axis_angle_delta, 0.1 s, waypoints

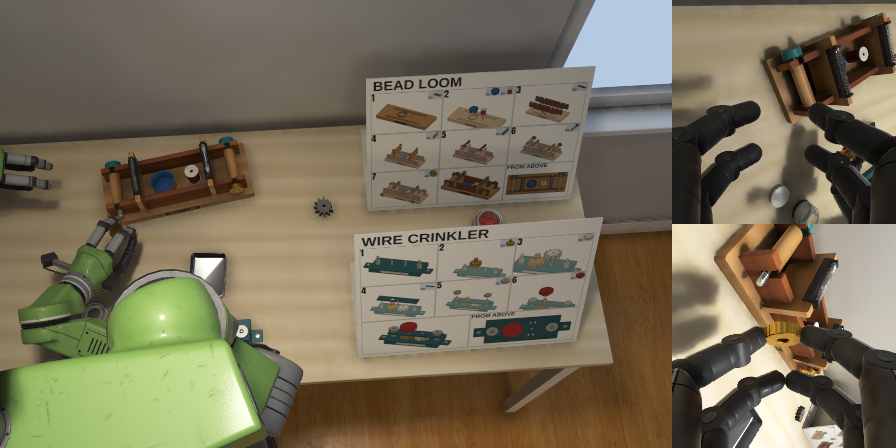R 445 -134 104, 61 -59 -53, 37 -37 85, 22, tips 18 -19 146, 18 19 146, -18 8 142, -18 -7 143. L 597 -28 164, -2 -58 -81, -52 -69 51, 34, tips 18 25 146, 18 -25 146, -18 -25 146, -18 25 147. Base. Camera -194 -291 1469, 34 -15 -93, -40 -91 0

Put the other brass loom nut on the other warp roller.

right position: 1.2 0.5 -2.7; rotation: 0.82 -0.40 -0.41 19.7; gripper: 0.8; thumb: 0.0 0.9 -0.3; index: 0.0 -1.2 -0.4; middle: 0.0 0.0 0.0; ring: 0.0 0.0 -0.1
left position: -0.9 -4.2 -3.4; rotation: 0.10 0.71 0.70 13.1; gripper: 3.4; index: 0.0 0.0 0.0; middle: 0.0 0.0 0.0; ring: 0.0 0.0 0.0
base: 0.0 0.1 0.0
